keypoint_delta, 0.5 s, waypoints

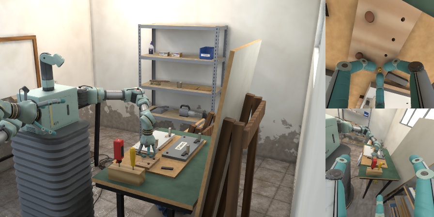R -455 397 1213, 61 29 74, 73 17 -67, 142, tips 0 -82 147, 71 41 147, -71 41 147. L -82 830 1707, 0 100 0, -90 0 -44, 20, tips 0 18 132, 16 -9 132, -16 -9 132. Base. Camera 859, 0 29 96, 100 -1 0

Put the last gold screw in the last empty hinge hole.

R501499500500503500500501500 L500501500513500506486500493t500492500i493503500m506503500 B500500500
